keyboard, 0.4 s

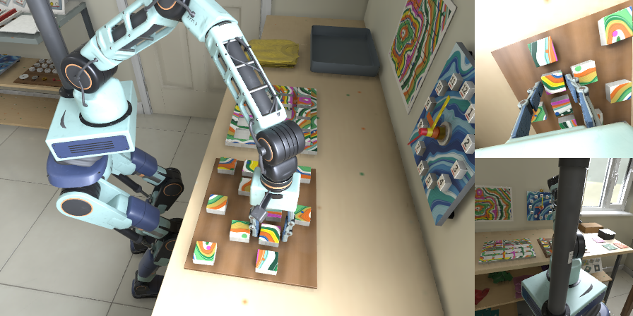R 75 673 433, 0 100 0, -98 0 20, 58. Camera 712, 0 70 71, 100 1 0

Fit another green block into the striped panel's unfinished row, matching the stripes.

> f2 x17
